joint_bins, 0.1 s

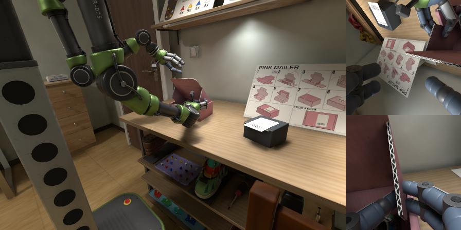R joints 5 -2 63 113 -57 -33, 599 -155 880, 99 10 -2, 10 -99 -7, 0, tips 0 -8 144, 12 6 145, -12 7 145. L joints -30 1 121 -10 -84 -67, 511 -78 1073, 39 -75 -53, 49 66 -57, 51, tips 0 34 145, 12 -34 146, -12 -34 146. Torso joints 714. Base. Camera -88 -705 1147, 60 72 -36, 74 -66 -9

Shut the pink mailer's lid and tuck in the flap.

128 128 128 128 128 128 0 128 128 128 128 128 128 128 128 128 128 137 121 125 125 102 105 128 128 128 128 128 128 128 128 128 128 128 128 128
